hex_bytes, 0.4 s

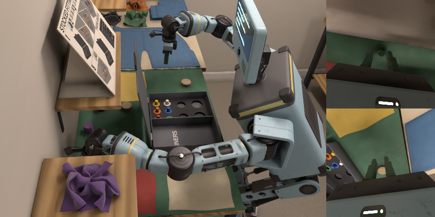R 49 984 1465, -6 100 0, 4 0 100, 22. L -296 1098 817, -42 90 -3, -4 1 100, 36. Base. Camera 1126, 2 67 74, 100 -3 0

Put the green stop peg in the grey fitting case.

800800800800800800CD4800800800800800800C37800800800
